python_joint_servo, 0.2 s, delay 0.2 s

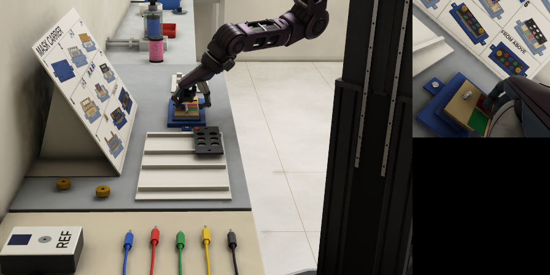R joints -32 12 18 120 -2 -61 43, 269 -342 24, 2 4 -100, 70 -72 -1, 21, tips 13 16 91, 14 63 91, 5 37 62, -8 34 55, -18 34 49. Torso joints 833. Base. Camera 1250 627 522, -67 -63 -38, -69 73 1
arm.servo_j([-0.562, 0.211, 0.314, 2.088, -0.043, -1.067, 0.750])
arm.gripper.move(0.021)
arm.move_thumb(0.013, 0.016, 0.091)
arm.move_index(0.014, 0.063, 0.091)
arm.move_middle(0.005, 0.037, 0.062)
arm.move_ring(-0.008, 0.034, 0.055)
arm.move_little(-0.018, 0.034, 0.049)
torso.move(0.833)
base.move(0.000, 0.000, 0.000)

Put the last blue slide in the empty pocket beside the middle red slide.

arm.servo_j([-0.601, 0.247, 0.357, 2.175, 0.022, -1.126, 0.736])
arm.gripper.move(0.020)
arm.move_thumb(0.013, 0.017, 0.091)
arm.move_ring(-0.008, 0.033, 0.055)
arm.move_little(-0.017, 0.033, 0.050)
